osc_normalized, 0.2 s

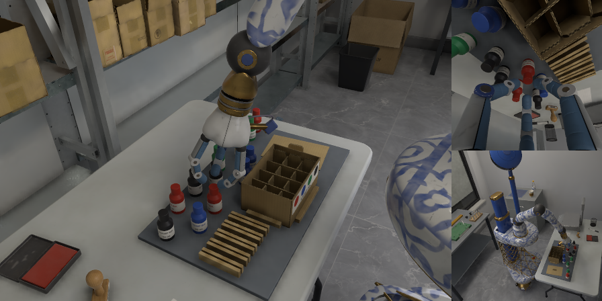R 512 174 664, 15 24 -96, -57 81 11, 26, tips 0 -21 147, 18 11 147, -18 11 147. Base. Camera 90 579 1147, 56 -59 -59, -73 -68 -3

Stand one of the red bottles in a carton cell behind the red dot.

[-0.004, 0.004, -0.073, 0.000, 0.000, 0.000, 0.63, 0.000, 0.000, 0.000, 0.000, 0.000, 0.000, 0.000, 0.000, 0.000, 0.000, 0.000, 0.000]
